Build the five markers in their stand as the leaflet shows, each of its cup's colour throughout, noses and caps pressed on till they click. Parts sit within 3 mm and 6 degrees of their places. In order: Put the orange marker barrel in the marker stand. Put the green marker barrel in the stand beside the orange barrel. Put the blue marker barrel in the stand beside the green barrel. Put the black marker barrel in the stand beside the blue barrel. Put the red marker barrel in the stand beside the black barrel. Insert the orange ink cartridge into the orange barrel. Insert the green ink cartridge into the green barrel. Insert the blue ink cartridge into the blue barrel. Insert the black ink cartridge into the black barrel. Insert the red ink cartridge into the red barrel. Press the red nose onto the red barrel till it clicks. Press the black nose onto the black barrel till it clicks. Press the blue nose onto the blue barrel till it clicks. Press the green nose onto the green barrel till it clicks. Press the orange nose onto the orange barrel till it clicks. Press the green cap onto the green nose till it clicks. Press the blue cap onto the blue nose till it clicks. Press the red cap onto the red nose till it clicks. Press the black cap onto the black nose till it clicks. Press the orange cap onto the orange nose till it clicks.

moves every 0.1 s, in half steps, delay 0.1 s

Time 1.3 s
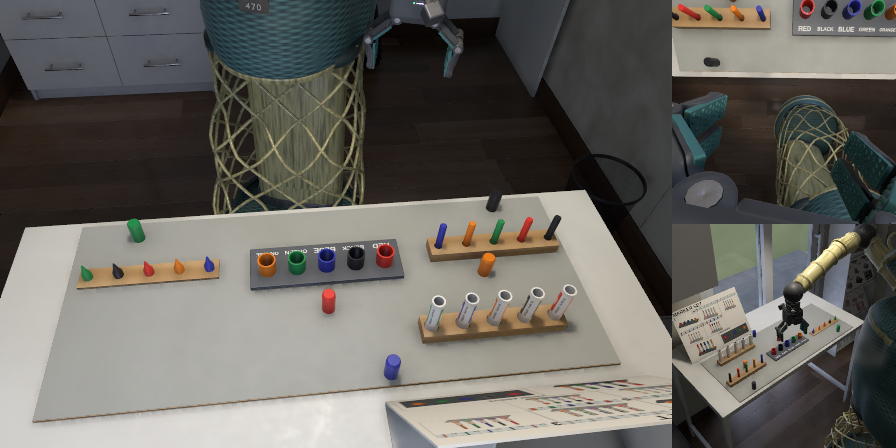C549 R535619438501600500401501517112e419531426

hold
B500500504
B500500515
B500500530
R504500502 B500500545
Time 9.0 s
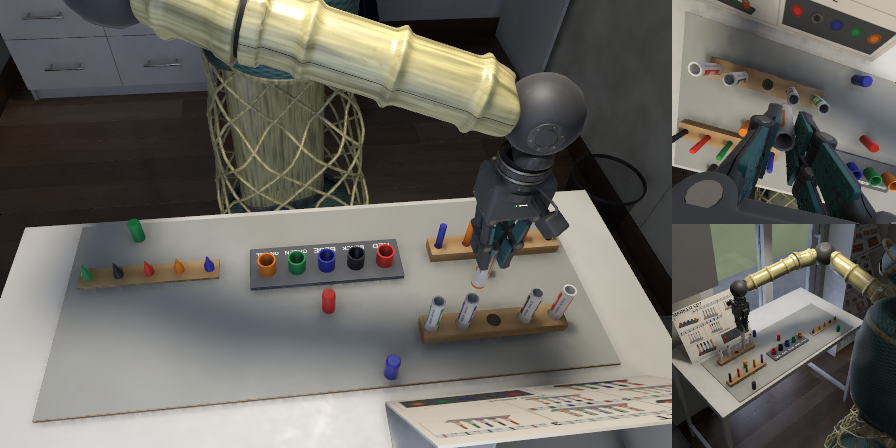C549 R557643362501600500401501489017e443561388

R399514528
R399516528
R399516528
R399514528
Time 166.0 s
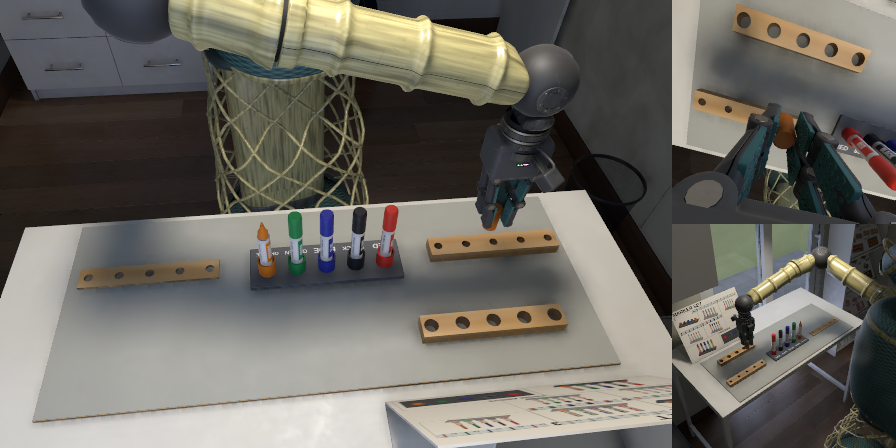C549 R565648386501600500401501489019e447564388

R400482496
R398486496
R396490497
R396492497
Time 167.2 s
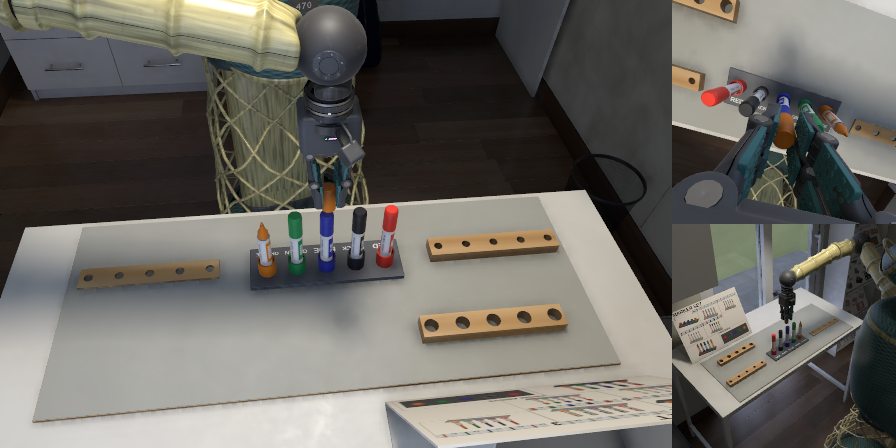C549 R499638384501600500401501489019e380559396

R412506498e416524535
R427518499
R452530498
R473534500
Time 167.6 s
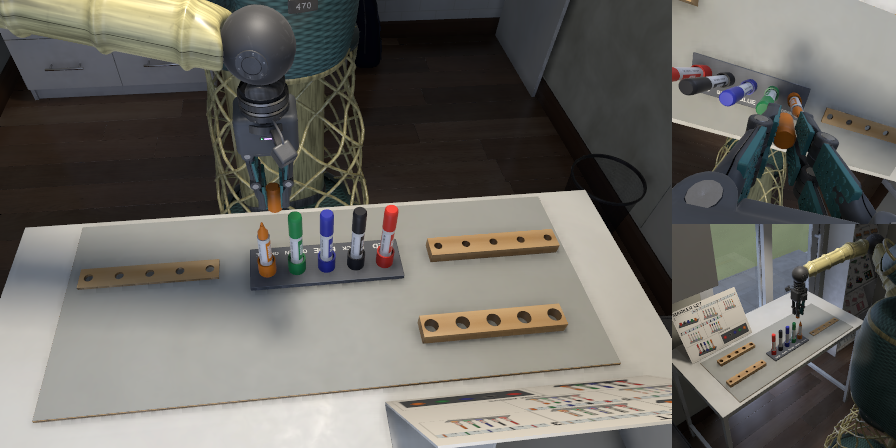C549 R480639384501600500401501489019e362564403

R490522500
R498508501
hold
hold
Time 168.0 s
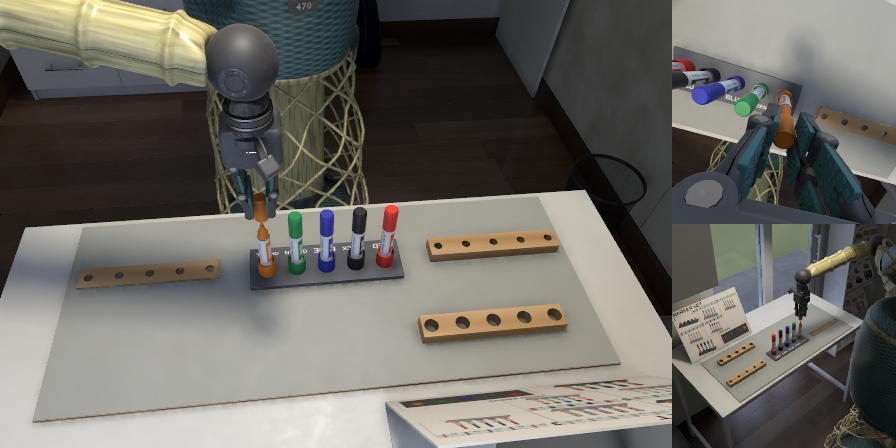C549 R476644384500600500401500489019e359566404

R499514498
R499530498
R500536500
R500534500
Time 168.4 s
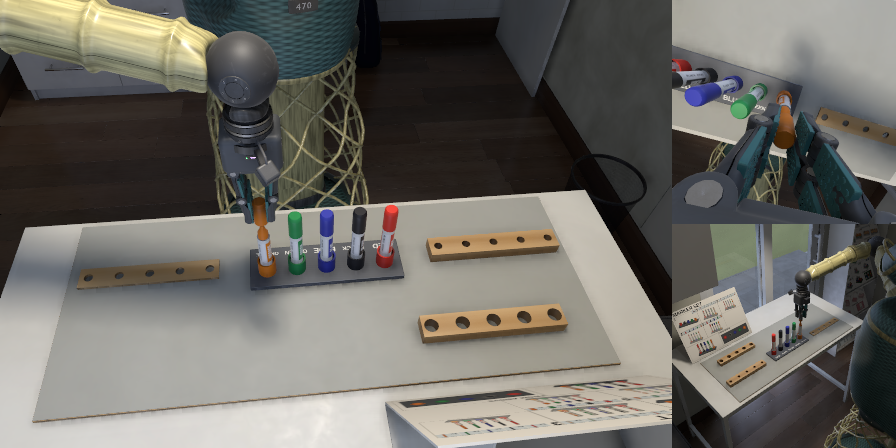C549 R475647384500600500401500489019e359567404

R501530502
R501526502
R500526500
R500526500
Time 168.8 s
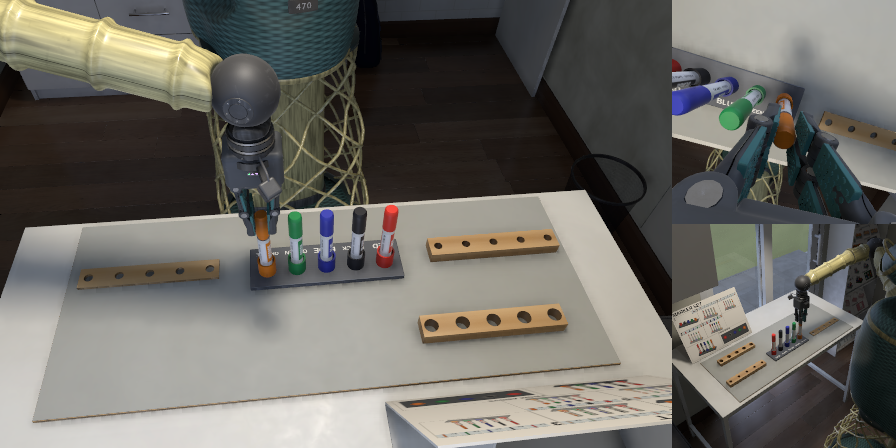C549 R476654384500600500401500489019e360570403

R500518500
R500514500
R500498500
R500480500
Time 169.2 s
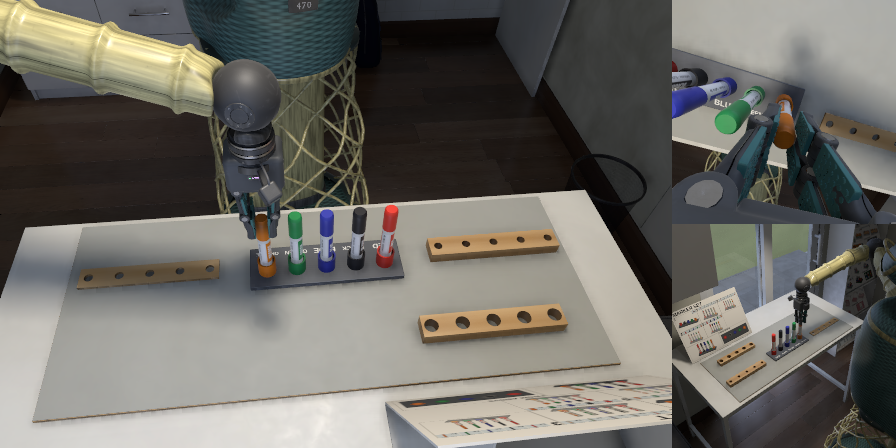C549 R476655384500600500401500489019e360570403

R500478500
R501486502
hold
hold
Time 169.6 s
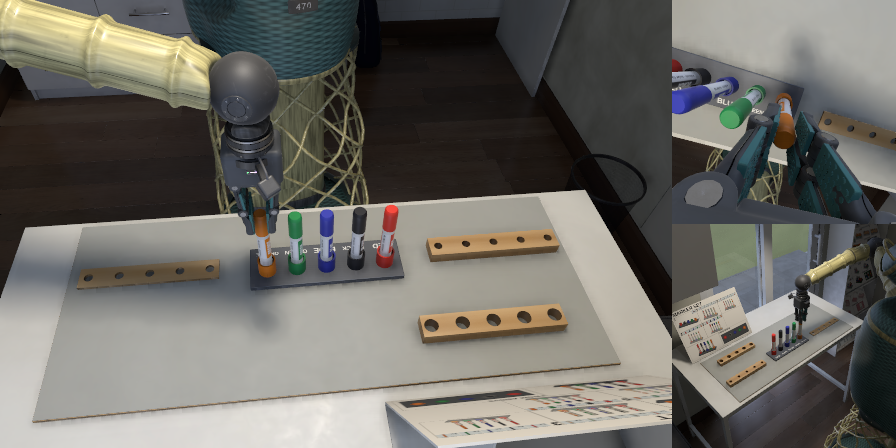C549 R475652384501600500401500489019e359569403

hold
hold
R501508502
R501516502e498514497
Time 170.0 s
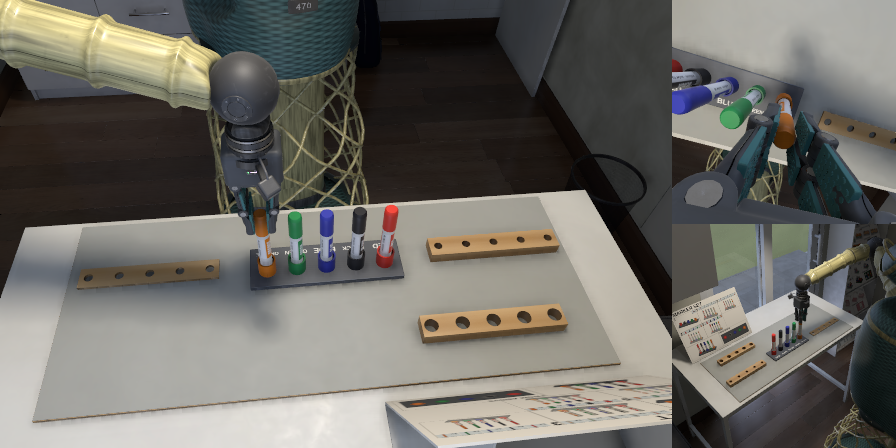C549 R475652383500600500401500489019e359569403

R501514502
R500508500500500500525
hold
hold
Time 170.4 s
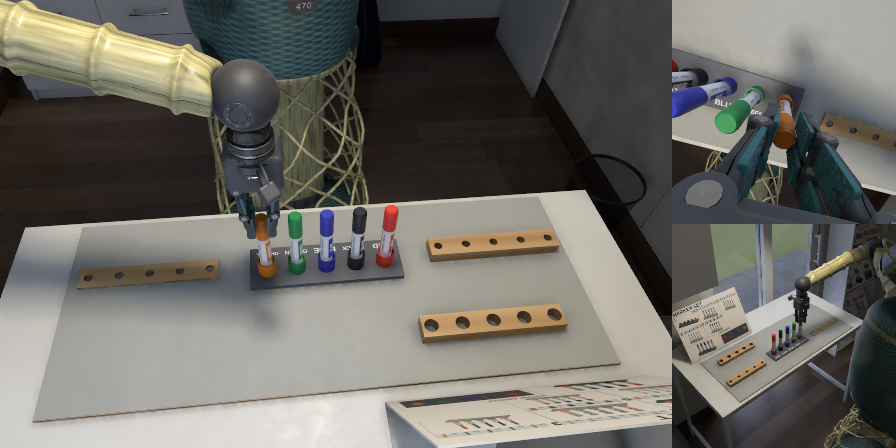C549 R475655383500600500401500489021e359571403

hold
R501496502
R501478504
R500454507500500500540
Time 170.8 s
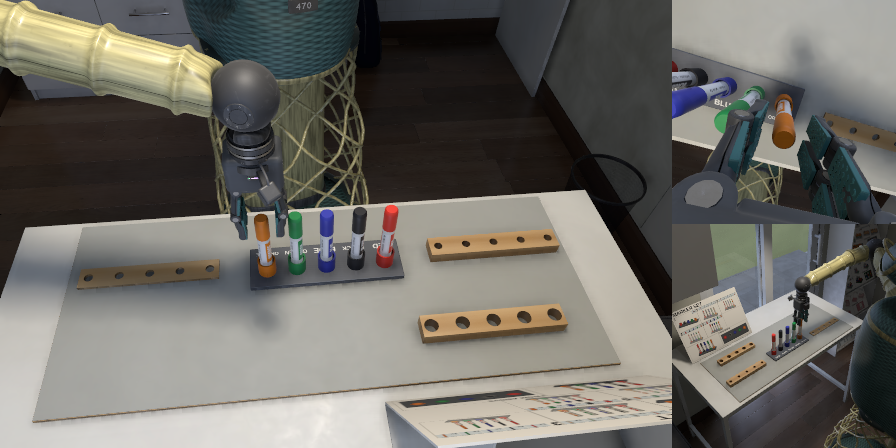C549 R475655384500600500401500489044e359571403

R498434521500500500540
R498422534500500500540
R496420545500500500533
R495426551
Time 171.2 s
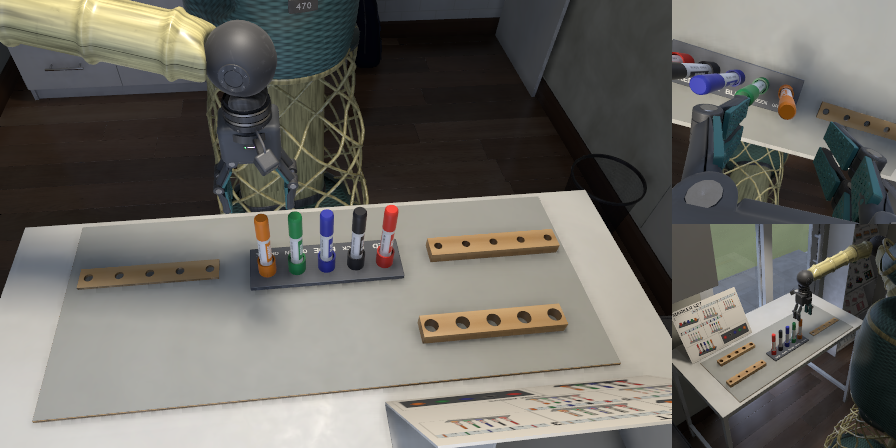C549 R475642388501600500401501489087e357565406

R496442548501500502500e492480513
R497458540
R498478521
hold
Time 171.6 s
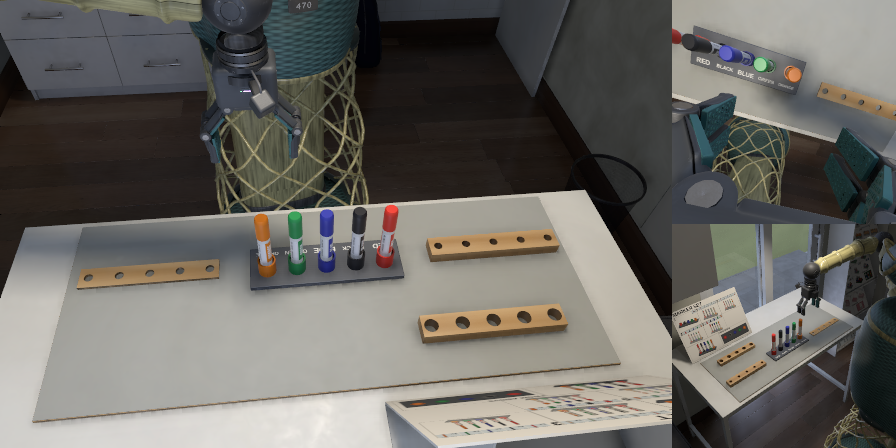C549 R474629398501600499401500489100e354560409

hold
hold
hold
hold
